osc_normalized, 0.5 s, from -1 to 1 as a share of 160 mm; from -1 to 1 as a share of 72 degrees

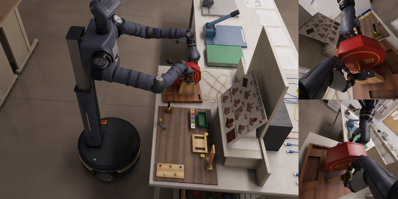R 567 100 175, 0 -1 -100, 48 88 -1, 9, tips 12 29 124, 16 62 125, 6 44 68, -10 40 61, -21 40 54. L 617 255 177, 0 1 -100, -43 91 0, 8, tips 20 -30 124, 15 -62 126, 7 -44 68, -9 -41 60, -21 -39 55. Base. Camera 425 -1412 1535, -4 69 -73, 100 8 2

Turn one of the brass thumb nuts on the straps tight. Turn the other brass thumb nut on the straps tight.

[0.002, 0.000, 0.005, -0.001, 0.000, -0.148, 1.00, 0.017, -0.002, 0.000, 0.000, 0.000, 0.000, 0.001, 0.004, -0.023, 0.001, 0.005, -0.014, -0.004, 0.009, -0.022, -0.004, -0.001, 0.004, -0.001, 0.000, -0.152, 1.00, -0.009, 0.000, -0.002, 0.000, 0.000, 0.000, 0.001, -0.001, -0.019, -0.003, -0.003, -0.008, -0.005, -0.009, -0.022, 0.000, 0.000, 0.000]
